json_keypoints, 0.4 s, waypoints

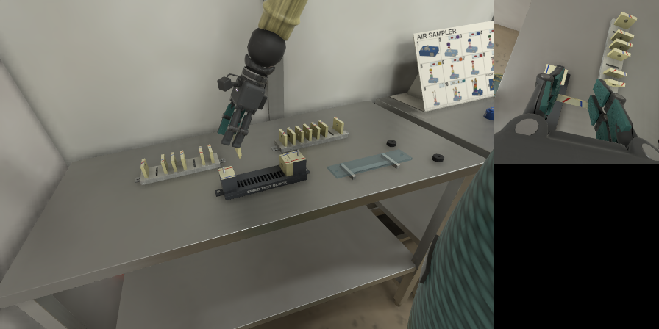R 669 -142 149, 28 40 -87, 82 -57 0, 51. Base. Camera 232 259 457, 57 -59 -57, -76 -64 -10
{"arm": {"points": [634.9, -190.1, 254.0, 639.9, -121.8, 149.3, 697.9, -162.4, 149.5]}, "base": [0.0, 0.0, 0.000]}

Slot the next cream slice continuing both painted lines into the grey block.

{"arm": {"points": [535.6, -249.5, 244.5, 543.5, -184.3, 139.5, 593.8, -219.2, 139.5]}, "base": [0.2, 0.0, 0.000]}
